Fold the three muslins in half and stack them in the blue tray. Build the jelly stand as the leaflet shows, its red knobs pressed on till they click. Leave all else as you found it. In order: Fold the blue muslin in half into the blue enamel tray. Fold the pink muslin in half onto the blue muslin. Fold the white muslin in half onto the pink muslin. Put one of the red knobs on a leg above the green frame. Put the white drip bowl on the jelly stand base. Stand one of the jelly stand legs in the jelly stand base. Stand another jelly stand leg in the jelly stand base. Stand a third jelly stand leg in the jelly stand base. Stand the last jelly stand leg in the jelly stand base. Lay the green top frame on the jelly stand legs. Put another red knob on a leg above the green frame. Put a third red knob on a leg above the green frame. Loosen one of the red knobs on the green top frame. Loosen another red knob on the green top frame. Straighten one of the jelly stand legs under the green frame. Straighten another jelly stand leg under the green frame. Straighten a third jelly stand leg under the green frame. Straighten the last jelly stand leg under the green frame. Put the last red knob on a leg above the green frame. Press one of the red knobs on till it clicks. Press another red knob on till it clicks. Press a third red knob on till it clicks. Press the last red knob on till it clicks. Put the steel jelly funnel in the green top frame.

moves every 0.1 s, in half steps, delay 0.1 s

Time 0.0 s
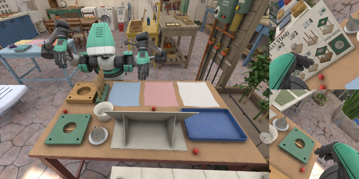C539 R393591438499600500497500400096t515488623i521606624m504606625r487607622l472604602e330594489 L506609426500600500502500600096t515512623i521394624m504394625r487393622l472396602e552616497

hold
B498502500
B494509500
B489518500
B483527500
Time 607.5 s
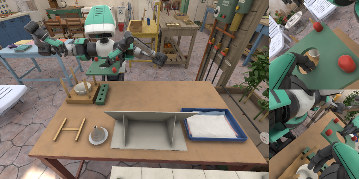C539 R368592470500600500599500516014t515532625i523561625m506562626r490540566l478539560e308598513 L467607451498600500600502498057t515489624i523416626m507416625r490458556l478458551e548612480

L568496504
L569498501
L569498501
L567498502
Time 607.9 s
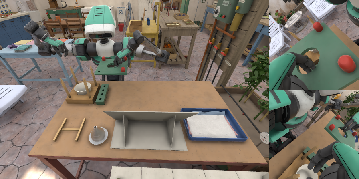C539 R368592470500600500599500516014t515532625i523561625m506562626r490540566l478539560e308598513 L481607451498600500600502498057t515489624i523416626m507416625r490458556l478458551e555612490

L567496502
L567496502
L568496504
L568498504
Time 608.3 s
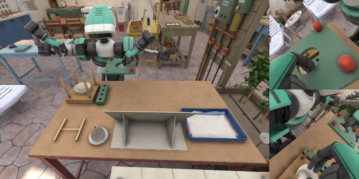C539 R368592470500600500599500516014t515532625i523561625m506562626r490540566l478539560e308598513 L493607451498600500600502498057t515489624i523416626m507416625r490458556l478458551e558611497

L561498502
L555498503
L541496501
L529498502
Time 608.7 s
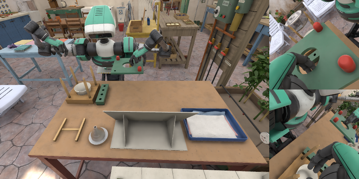C539 R369592470500600500599500516014t515532625i523561625m506562626r490540566l478539560e308598513 L506607452498600500600502498057t515489624i523416626m507416625r490458556l478458551e561608507

L513498501
hold
hold
Ri500501500
Rt500496501i500507502m499496497
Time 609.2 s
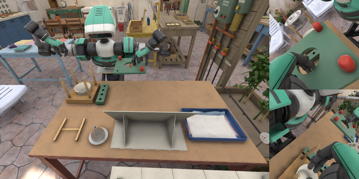C539 R368592470500600500599500516014t515532625i523561625m506562626r490540566l478539560e308598513 L508607452499600500600501498057t515489624i523416626m507416625r490458556l478458551e562607508

Rt500482502i499521503m499486485
Rt500467501i496534501m499482468
Rt500463498i493535497m500489460
Rt500473496i494523495m500497470
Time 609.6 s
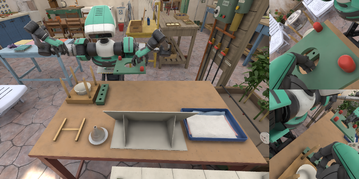C539 R368592470500600500599500516053t515501626i520596627m505543592r490540566l478539560e308598513 L508607452499600500600501498057t515489624i523416626m507416625r490458556l478458551e562607508

Ri495510497m501499485
Rm501499494
Ri499502499m501500496
Rt501502501i500494502m500501497
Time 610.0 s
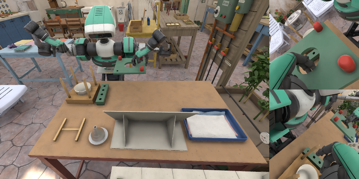C539 R368592470500600500599500516071t515488623i515605624m506543576r490540566l478539560e308598513 L508607452499600500600501498057t515489624i523416626m507416625r490458556l478458551e562607508

R503508501t500508502i500488502
R507518502t500511501i500484501
R511532500t500513501
R513540501i500491499
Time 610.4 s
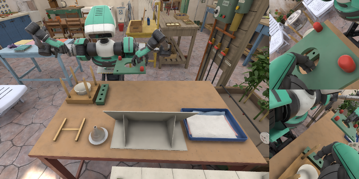C539 R369595470500600500599500516056t515496625i515590626m506544575r490540566l478539560e307599514 L508607452499600500600501498057t515489624i523416626m507416625r490458556l478458551e562607508

R511544502i500489500
R510544503t500503498i500487500
R509546501t500507499i500495500
R507544502t500510500i500496500
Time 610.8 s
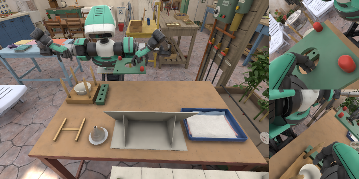C539 R372605470500600500599500516038t515507624i515577625m506544574r490540566l478539560e307602519 L508607452499600500600501498057t515489624i523416626m507416625r490458556l478458551e562607508

R504536500t500511500
R503526501t500502500i500496500
R503514501t500511499i501486498m500500498r500500499l501500498
Rt500502500i500499500m501500500r500500501l501500500
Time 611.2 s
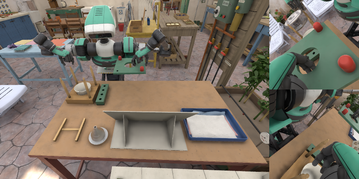C539 R373611470500600500599500516026t515516624i516571625m506544574r490540565l479539559e306603521 L508607452499600500600501498057t515489624i523416626m507416625r490458556l478458551e562607508

Ri500501500m500500501
Rt500499500i499507501m500500501l500500501
Rt500501500
R500502500t500506500i500496500
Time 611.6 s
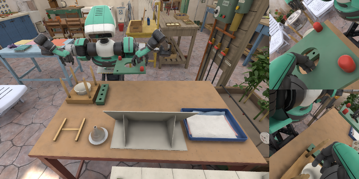C539 R373611470500600500599500516025t515518624i515573625m506544574r490540566l479539560e306603521 L508607452499600500600501498057t515489624i523416626m507416625r490458556l478458551e562607508

R500506500i500495500
R502510499t500505500i500495500
R504514499t500505500i500496500
R504518499t501507499i501493499m500500499r500500499l500500499 Li499523497m499523494r500499500
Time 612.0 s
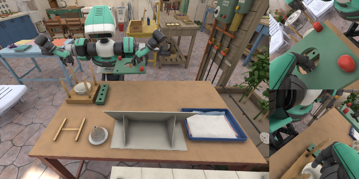C539 R373613470500600500599500516016t515525624i515568626m506543574r490540566l479539560e306603522 L508607452499600500600501498057t515489624i523416626m507416625r490458556l478458551e562607508

R500520500t500501500i500498500m499500500l500501500
R500520500t500507498i500493498m500500499l500500499
R501520502t499499500i499502500m500500501l500500501
R501518502r500500501
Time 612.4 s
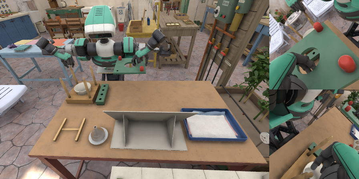C539 R374617470500600500599500516007t515531623i516563624m506543574r491540566l479539559e306604524 L508607452499600500600501498057t515489624i524416626m507416625r490457556l478458551e562607508

R498514501m500500501
R498508501
hold
hold
